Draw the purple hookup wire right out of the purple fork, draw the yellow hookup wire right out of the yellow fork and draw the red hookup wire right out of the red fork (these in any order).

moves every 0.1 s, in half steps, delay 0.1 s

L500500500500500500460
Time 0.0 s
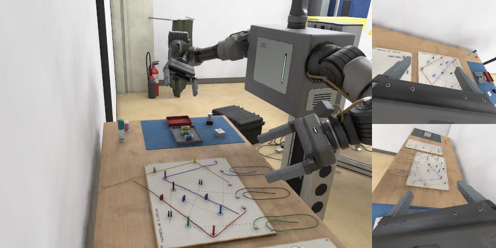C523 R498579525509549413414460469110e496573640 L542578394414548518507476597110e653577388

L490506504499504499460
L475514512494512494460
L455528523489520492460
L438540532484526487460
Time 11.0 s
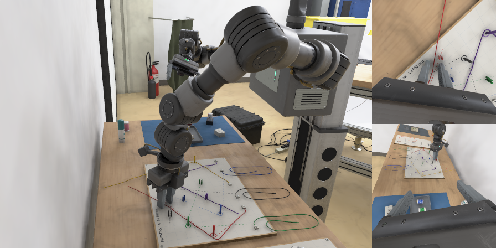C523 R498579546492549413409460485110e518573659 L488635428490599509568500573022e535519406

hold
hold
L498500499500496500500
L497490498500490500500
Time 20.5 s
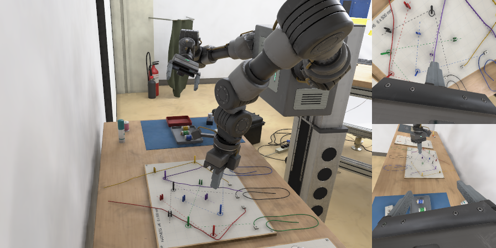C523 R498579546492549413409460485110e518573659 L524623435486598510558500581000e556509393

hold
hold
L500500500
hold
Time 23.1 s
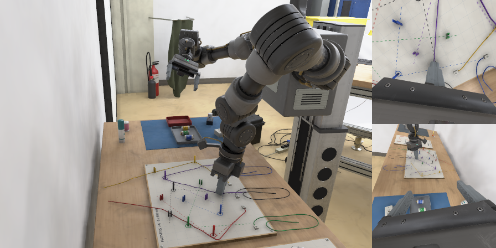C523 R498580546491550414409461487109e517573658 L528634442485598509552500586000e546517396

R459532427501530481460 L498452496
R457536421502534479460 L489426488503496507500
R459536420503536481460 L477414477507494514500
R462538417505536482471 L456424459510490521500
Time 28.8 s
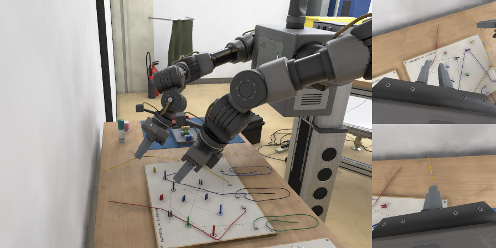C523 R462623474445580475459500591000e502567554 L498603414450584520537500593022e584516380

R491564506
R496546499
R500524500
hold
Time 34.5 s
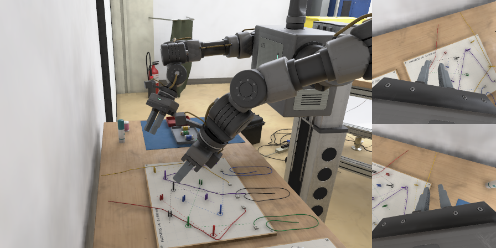C523 R470609493459582460430500572022e491554580 L498603414450584520537500593022e584516380

hold
hold
hold
hold
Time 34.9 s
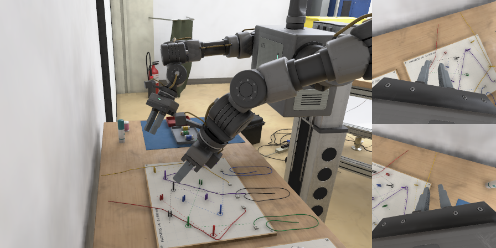C523 R470609493459582460430500572022e491554580 L498603414450584520537500593022e584516380

done
